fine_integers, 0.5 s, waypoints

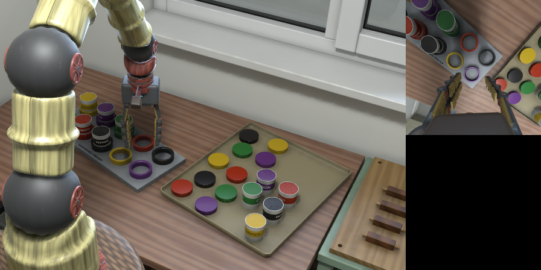R 493 307 125, -1 1 -100, 70 -71 -1, 63. Base. Camera -318 -705 1117, 57 56 -60, 71 -70 2
49274,30657,12533,-28964,-11905,137,6288,0,0,0

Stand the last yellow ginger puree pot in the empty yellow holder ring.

51556,11063,12149,-29041,-11936,178,6290,-4,6,-2
